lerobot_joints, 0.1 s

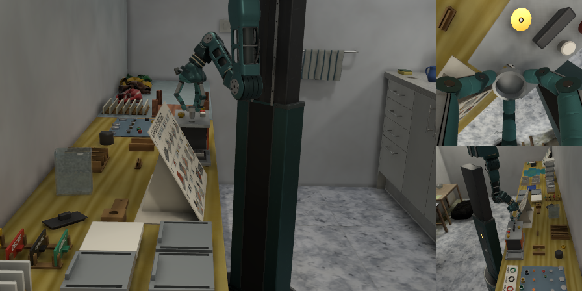R joints 109 -16 140 40 -106 124, 79 -207 217, 0 0 -100, -81 58 0, 42, tips 0 -29 152, 27 15 152, -25 14 152. Torso joints 836. Base. Camera 1470 1143 620, -72 -63 -27, -66 75 3
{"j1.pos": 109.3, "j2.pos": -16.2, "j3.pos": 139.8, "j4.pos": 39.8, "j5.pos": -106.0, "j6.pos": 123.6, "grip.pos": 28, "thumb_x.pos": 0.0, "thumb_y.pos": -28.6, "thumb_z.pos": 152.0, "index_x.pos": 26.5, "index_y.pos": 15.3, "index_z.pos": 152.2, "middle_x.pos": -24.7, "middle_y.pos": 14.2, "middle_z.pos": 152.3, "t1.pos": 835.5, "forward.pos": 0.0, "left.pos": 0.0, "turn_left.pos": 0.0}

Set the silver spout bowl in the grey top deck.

{"j1.pos": 109.3, "j2.pos": -16.5, "j3.pos": 139.6, "j4.pos": 39.8, "j5.pos": -105.4, "j6.pos": 123.2, "grip.pos": 18, "thumb_x.pos": 0.0, "thumb_y.pos": -16.2, "thumb_z.pos": 147.5, "index_x.pos": 10.5, "index_y.pos": 5.9, "index_z.pos": 145.6, "middle_x.pos": -7.8, "middle_y.pos": 3.9, "middle_z.pos": 144.9, "t1.pos": 835.5, "forward.pos": -0.2, "left.pos": 0.0, "turn_left.pos": 0.0}
